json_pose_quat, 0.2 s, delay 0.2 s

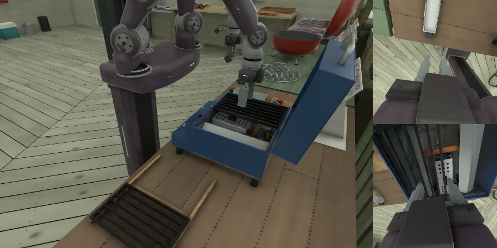R 432 -23 216, 0 1 -100, 0 -100 -1, 60. L 201 397 217, 0 -1 -100, 0 -100 1, 28. Base. Camera 627 -743 594, -44 70 -56, 85 53 0
{"right": {"position": [0.432, -0.023, 0.216], "rotation": [0.005, -1.000, 0.000, 0.002], "gripper": 0.060}, "left": {"position": [0.201, 0.397, 0.217], "rotation": [0.003, 1.000, 0.001, 0.000], "gripper": 0.028}, "base": [0.000, 0.000, 0.000]}

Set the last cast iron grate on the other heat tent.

{"right": {"position": [0.407, -0.122, 0.215], "rotation": [0.002, -1.000, 0.001, 0.005]}, "left": {"position": [0.201, 0.397, 0.218], "rotation": [0.001, 1.000, 0.001, 0.000]}}
